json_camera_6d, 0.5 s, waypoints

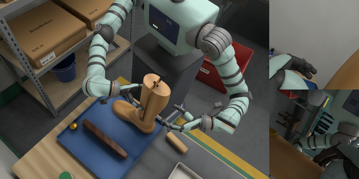R 44 48 800, 74 67 -5, 63 -66 42, 48, tips 13 8 105, 18 69 105, 3 69 105. L 129 90 767, -79 -51 36, 62 -66 42, 62, tips 13 -2 105, 18 -77 105, 3 -77 105. Camera 934, 6 -54 -84
{"right": {"position": [0.044, 0.048, 0.800], "rotation": [-0.255, 0.341, 0.905, 0.625, -0.655, 0.424], "gripper": 0.048, "thumb": [0.013, 0.008, 0.105], "index": [0.018, 0.069, 0.105], "middle": [0.003, 0.069, 0.105]}, "left": {"position": [0.129, 0.090, 0.767], "rotation": [-0.025, -0.551, -0.834, 0.619, -0.664, 0.420], "gripper": 0.062, "thumb": [0.013, -0.002, 0.105], "index": [0.018, -0.077, 0.105], "middle": [0.003, -0.077, 0.105]}}

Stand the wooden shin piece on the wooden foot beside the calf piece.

{"right": {"position": [0.042, 0.040, 0.798], "rotation": [-0.259, 0.347, 0.902, 0.626, -0.650, 0.430], "gripper": 0.033, "thumb": [0.016, 0.047, 0.093], "index": [0.017, 0.044, 0.099], "middle": [0.004, 0.053, 0.101]}, "left": {"position": [0.129, 0.090, 0.767], "rotation": [-0.025, -0.551, -0.834, 0.619, -0.664, 0.420], "gripper": 0.063, "thumb": [0.012, -0.002, 0.104], "index": [0.018, -0.077, 0.105], "middle": [0.003, -0.076, 0.105]}}
